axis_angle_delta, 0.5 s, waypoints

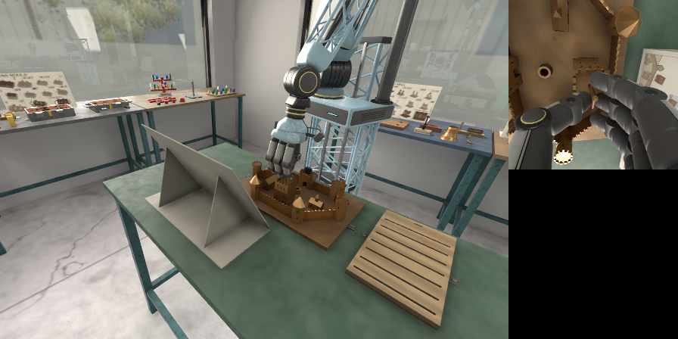R 514 280 130, 14 4 -99, 95 27 14, 1, tips 0 -14 175, 30 4 176, 0 11 179, -30 7 176. Base. Camera 948 794 483, -46 -75 -47, -86 51 3

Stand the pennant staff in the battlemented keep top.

position: 0.0 0.0 5.6; gripper: 1.5; thumb: 0.0 -0.7 0.0; index: 0.0 1.3 0.1; middle: 0.0 0.8 -0.1; ring: 0.0 0.9 0.1
base: 0.0 0.0 0.0
